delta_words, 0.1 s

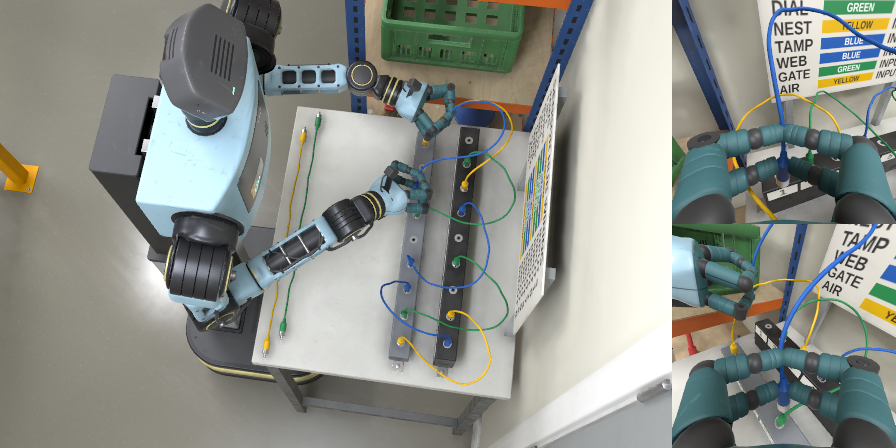R 110 1675 688, 75 37 55, 64 -19 -74, 0, tips 19 -5 106, 19 5 106, -19 10 107, -19 -12 107. L 185 1651 811, 91 15 -38, -40 8 -91, 0, tips 19 4 106, 19 -5 107, -19 -11 107, -19 10 107. Base. Camera 1849, -4 94 33, 100 4 0

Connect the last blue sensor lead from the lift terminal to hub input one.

R right 6 down 16 away 41 tipaway 9 ccw 3 tipright 6t500512489i500482481m500480481r500520482 L right 22 down 5 away 3 tipnear 3 tipright 1 open 1t500488489i500519481m500520481r500480481 B500500500
